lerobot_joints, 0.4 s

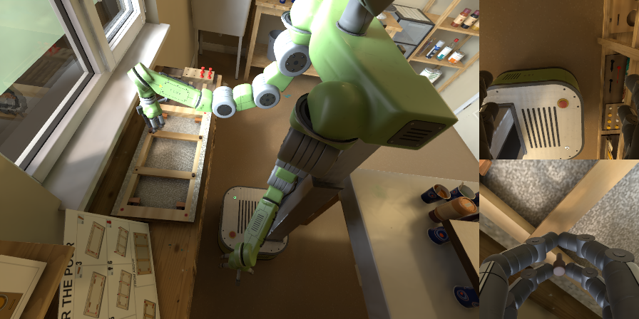R joints -6 18 36 60 118 150 -11, 581 -145 878, 0 0 -100, -71 70 0, 0, tips 19 -7 146, 18 6 146, -18 13 147, -18 -14 146. L joints 66 -30 8 92 156 84 -97, 148 348 572, 0 0 -100, 99 -11 0, 126, tips 18 74 147, 18 -74 147, -18 -74 147, -18 74 147. Torso joints 688. Base. Camera 279 508 1636, -9 -57 -82, -99 -5 14
{"right_j1.pos": -6.1, "right_j2.pos": 17.9, "right_j3.pos": 35.6, "right_j4.pos": 59.8, "right_j5.pos": 118.2, "right_j6.pos": 149.8, "right_j7.pos": -10.8, "right_grip.pos": 0, "right_thumb_x.pos": 18.8, "right_thumb_y.pos": -6.9, "right_thumb_z.pos": 145.5, "right_index_x.pos": 18.4, "right_index_y.pos": 6.4, "right_index_z.pos": 145.6, "right_middle_x.pos": -18.4, "right_middle_y.pos": 13.2, "right_middle_z.pos": 146.6, "right_ring_x.pos": -18.4, "right_ring_y.pos": -13.5, "right_ring_z.pos": 146.5, "left_j1.pos": 66.0, "left_j2.pos": -29.8, "left_j3.pos": 8.3, "left_j4.pos": 92.2, "left_j5.pos": 155.8, "left_j6.pos": 83.7, "left_j7.pos": -96.6, "left_grip.pos": 100, "left_thumb_x.pos": 18.4, "left_thumb_y.pos": 74.0, "left_thumb_z.pos": 146.6, "left_index_x.pos": 18.4, "left_index_y.pos": -74.1, "left_index_z.pos": 146.5, "left_middle_x.pos": -18.4, "left_middle_y.pos": -74.1, "left_middle_z.pos": 146.5, "left_ring_x.pos": -18.4, "left_ring_y.pos": 74.1, "left_ring_z.pos": 146.5, "t1.pos": 687.7, "forward.pos": 0.0, "left.pos": 0.0, "turn_left.pos": 0.0}

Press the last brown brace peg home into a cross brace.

{"right_j1.pos": -16.4, "right_j2.pos": 29.2, "right_j3.pos": 24.4, "right_j4.pos": 57.1, "right_j5.pos": 124.3, "right_j6.pos": 142.7, "right_j7.pos": 4.8, "right_grip.pos": 0, "right_thumb_x.pos": 18.8, "right_thumb_y.pos": -5.2, "right_thumb_z.pos": 144.8, "right_index_x.pos": 18.4, "right_index_y.pos": 3.5, "right_index_z.pos": 144.1, "right_middle_x.pos": -18.4, "right_middle_y.pos": 7.1, "right_middle_z.pos": 144.6, "right_ring_x.pos": -18.4, "right_ring_y.pos": -8.2, "right_ring_z.pos": 144.6, "left_j1.pos": 66.0, "left_j2.pos": -29.8, "left_j3.pos": 8.3, "left_j4.pos": 92.2, "left_j5.pos": 155.8, "left_j6.pos": 83.8, "left_j7.pos": -96.7, "left_grip.pos": 100, "left_thumb_x.pos": 18.4, "left_thumb_y.pos": 74.0, "left_thumb_z.pos": 146.6, "left_index_x.pos": 18.4, "left_index_y.pos": -74.1, "left_index_z.pos": 146.5, "left_middle_x.pos": -18.4, "left_middle_y.pos": -74.1, "left_middle_z.pos": 146.5, "left_ring_x.pos": -18.4, "left_ring_y.pos": 74.1, "left_ring_z.pos": 146.5, "t1.pos": 687.7, "forward.pos": 0.0, "left.pos": -0.1, "turn_left.pos": 0.0}
